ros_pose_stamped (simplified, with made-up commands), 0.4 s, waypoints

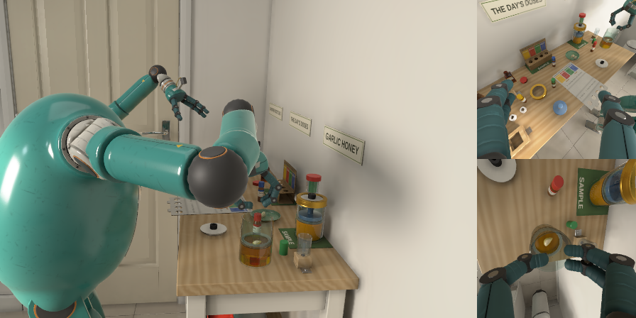R 374 -307 143, 26 -4 -97, 91 -32 26, 21, tips 0 -19 129, 12 18 131, -12 19 131. L 440 320 291, 39 -67 -63, -88 -47 -5, 126, tips 0 75 145, 12 -74 147, -12 -74 147. Base. Camera -82 -1032 466, 47 85 -23, 88 -47 4
right_pose: {position: {x: 0.3740, y: -0.3066, z: 0.1431}, orientation: {x: 0.807, y: 0.576, z: 0.093, w: 0.092}}
right_gripper: {position: 0.0207}
right_thumb: {thumb_x: 0.0000, thumb_y: -0.0194, thumb_z: 0.1291}
right_index: {index_x: 0.0115, index_y: 0.0182, index_z: 0.1305}
right_middle: {middle_x: -0.0115, middle_y: 0.0186, middle_z: 0.1308}
left_pose: {position: {x: 0.4403, y: 0.3196, z: 0.2914}, orientation: {x: 0.769, y: -0.476, z: 0.378, w: 0.200}}
left_gripper: {position: 0.1261}
left_thumb: {thumb_x: 0.0000, thumb_y: 0.0751, thumb_z: 0.1454}
left_index: {index_x: 0.0115, index_y: -0.0741, index_z: 0.1465}
left_middle: {middle_x: -0.0115, middle_y: -0.0741, middle_z: 0.1465}
base: {forward: 0.0000, left: 0.0000, turn_left: 0.000}

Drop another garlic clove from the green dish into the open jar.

right_pose: {position: {x: 0.4617, y: -0.1871, z: 0.1357}, orientation: {x: 0.894, y: 0.404, z: 0.185, w: 0.055}}
right_gripper: {position: 0.0221}
right_thumb: {thumb_x: 0.0000, thumb_y: -0.0204, thumb_z: 0.1291}
right_index: {index_x: 0.0115, index_y: 0.0183, index_z: 0.1304}
right_middle: {middle_x: -0.0115, middle_y: 0.0188, middle_z: 0.1307}
left_pose: {position: {x: 0.4407, y: 0.3198, z: 0.2911}, orientation: {x: 0.769, y: -0.476, z: 0.378, w: 0.200}}
